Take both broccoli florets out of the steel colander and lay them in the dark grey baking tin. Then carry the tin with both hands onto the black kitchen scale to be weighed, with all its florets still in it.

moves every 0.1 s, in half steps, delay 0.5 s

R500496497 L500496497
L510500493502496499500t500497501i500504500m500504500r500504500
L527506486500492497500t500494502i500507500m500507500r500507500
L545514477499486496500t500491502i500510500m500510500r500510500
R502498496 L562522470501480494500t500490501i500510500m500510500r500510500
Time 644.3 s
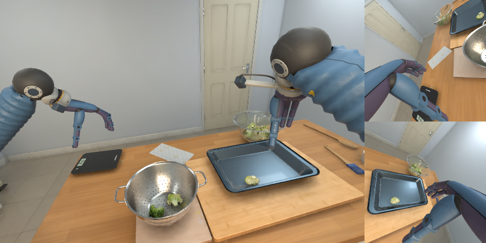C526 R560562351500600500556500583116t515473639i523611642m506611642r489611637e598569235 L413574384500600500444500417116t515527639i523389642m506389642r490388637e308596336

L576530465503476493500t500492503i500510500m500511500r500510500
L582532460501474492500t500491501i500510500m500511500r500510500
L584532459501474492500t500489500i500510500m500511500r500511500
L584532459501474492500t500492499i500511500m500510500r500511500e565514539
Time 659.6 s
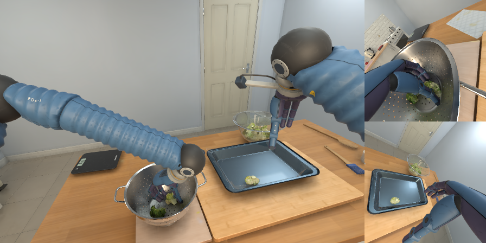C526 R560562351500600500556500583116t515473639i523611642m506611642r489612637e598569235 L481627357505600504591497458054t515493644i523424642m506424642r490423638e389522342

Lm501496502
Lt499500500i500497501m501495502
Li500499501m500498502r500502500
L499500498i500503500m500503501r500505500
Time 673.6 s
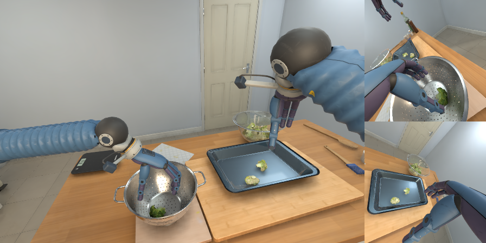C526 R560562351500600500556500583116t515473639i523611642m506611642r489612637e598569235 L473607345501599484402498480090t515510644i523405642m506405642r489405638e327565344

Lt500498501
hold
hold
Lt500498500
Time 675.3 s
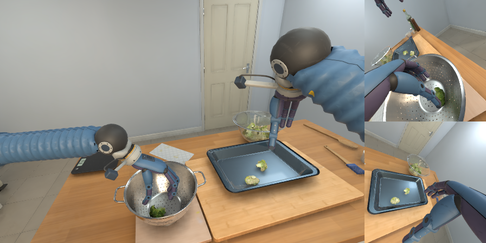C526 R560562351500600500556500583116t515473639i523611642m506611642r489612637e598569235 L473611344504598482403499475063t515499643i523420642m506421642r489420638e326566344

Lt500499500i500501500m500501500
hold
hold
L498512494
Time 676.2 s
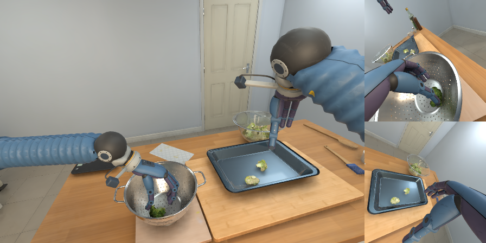C526 R560562351500600500556500583116t515473639i523611642m506611642r489612637e598569235 L473615343506598482404501472056t515494644i523423642m506423642r489422638e324568344

L511514512
L509514513
L508514511500498500500
L509514509
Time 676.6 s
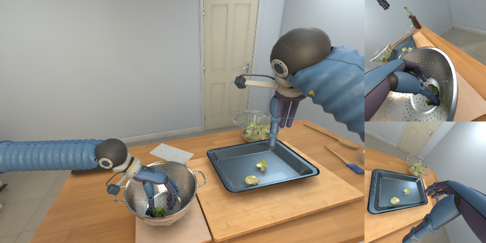C526 R560562351500600500556500583116t515473639i523611642m506611642r489612637e598569235 L473621343506598482404501472056t515494644i523423642m506423642r489422638e324571344

L508506504
L504500499
L500498497
hold
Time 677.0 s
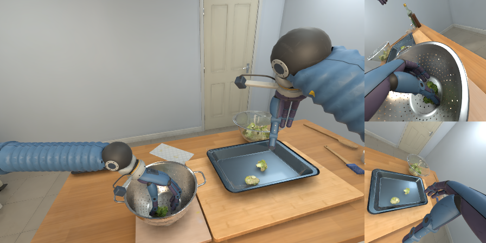C526 R560562351500600500556500583116t515473639i523611642m506611642r489612637e598569235 L475626345506598482404501472056t515494644i523423642m506423642r489422638e326571345

Li500502500m500501501r500502500
Li500505500m500505500r500506500
Li500508500m500508500r500509500
Li500510500m500511500r500510500
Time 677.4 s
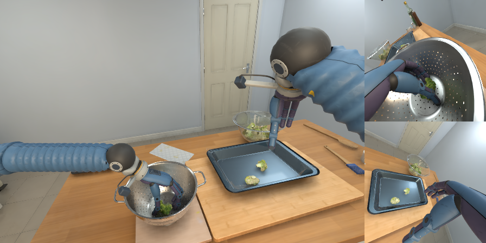C526 R560562351500600500556500583116t515473639i523611642m506611642r489612637e598569235 L476628347506598482404501471056t515494644i523423642m506424642r489422638e327571346

Li500511500m500511500r500510500
Li500499500m500511501r500510500
Lt500497501i500502499m500498500r500504500
Lt500491502i499504498m500496500
Li499506498
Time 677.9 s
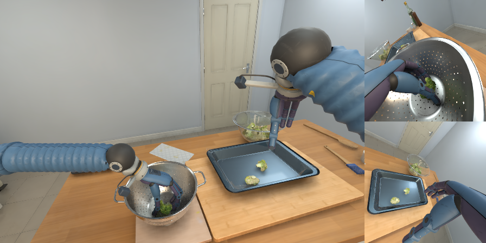C526 R560562351500600500556500583116t515473639i523611642m506611642r489612637e598569235 L476628347507598482404501471050t515494644i523429642m506430642r489430638e327571346

Lt499492501m499500500
Lt499492501
Lt499491501m500502499r500502499
Lt500490501i499506499
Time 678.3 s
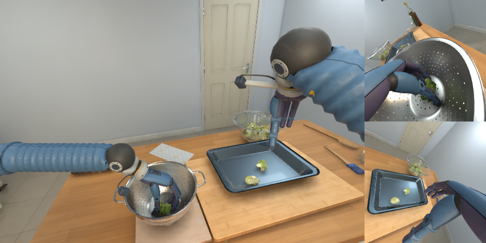C526 R560562351500600500556500583116t515473639i523611642m506611642r489612637e598569235 L476628347506598482404501471046t516495644i523432642m506437642r489437638e327571346

Lt500489501i499507498
Lt500489501i499508498
L500494497t499489501
L500478497r501503499
L503456498m500501500
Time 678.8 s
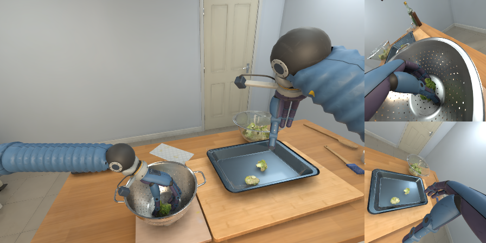C526 R560562351500600500556500583116t515473639i523611642m506611642r489612637e598569235 L476628347506598482404501471044t515493644i523433642m506435642r489436638e327571346

L507432500502494499500e509474499
L511414502503488500500e516460498
L519402506504480502500e526454501
L528402512505474504500t501492501m500502499e537444503
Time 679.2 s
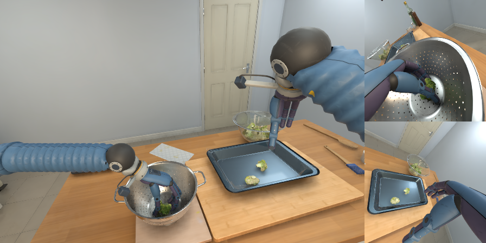C526 R560562351500600500556500583116t515473639i523611642m506611642r489612637e598569235 L476628347506598482404501471042t515492644i523432642m506436641r489436638e327571346

L546416523505472504500
L565434535507470503500
L578462543507470503500
L587482546507472503500e598452520
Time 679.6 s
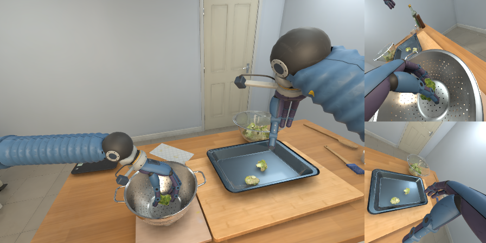C526 R560562351500600500556500583116t515473639i523611642m506611642r489612637e598569235 L477615348507598483406501467040t514490644i523434642m506436641r489435638e328566345

L589496549507472503500e604456518
L589498549507472503500e608464516
L588506547507474503500e609474515
L588510547508474501500e611478511
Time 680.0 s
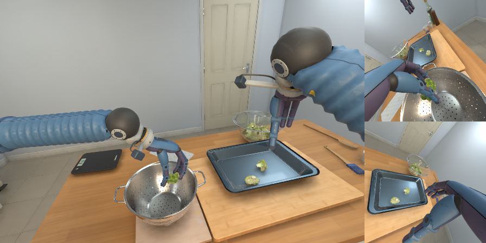C526 R560562351500600500556500583116t515473639i523611642m506611642r489612637e598569235 L487598353508599488414501448040t515490645i523434642m506436641r489435638e339554347

L589514549508472501500e613484510
L588520547508472501500e616492507
L587528546507474503500e617498505
L584536545507474503500e620506502
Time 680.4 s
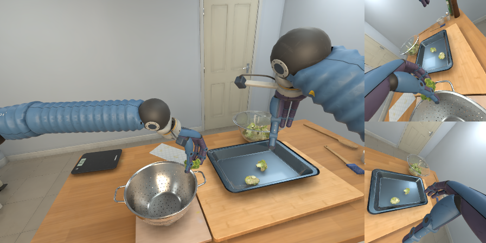C526 R560562351500600500556500583116t515473639i523611642m506611642r489612637e598569235 L506596365508599493427501431040t515490645i523434642m506436641r489435638e360544350

L583536546508474501500i500506499m500501500r500504498e619508498
L583540546508474501500
L583540546507474503500
L580544543507474503500e625534489
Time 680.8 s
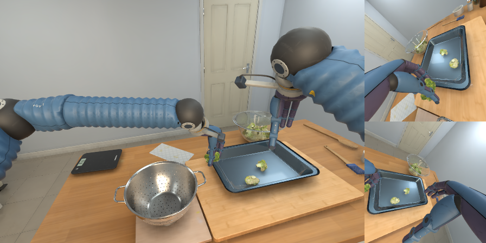C526 R560562351500600500556500583116t515473639i523611642m506611642r489612637e598569235 L525599376507600499442503418040t515490645i523434642m506436641r489435638e383539351

L572550539507478503500e614540487
L559558534506482501500e596546490
L536562523e569546497
L517556510
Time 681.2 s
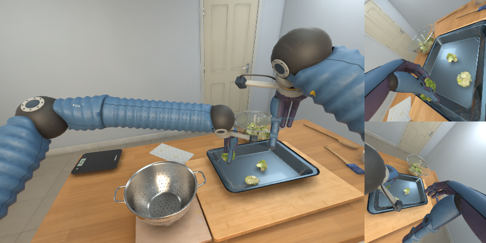C526 R561562351500600500556500583116t515473639i523611642m506611642r489612637e598568235 L543607386505600504459506409040t515490645i523434642m506436641r489435638e407540351

L502546503
L498530501
L496516501
hold
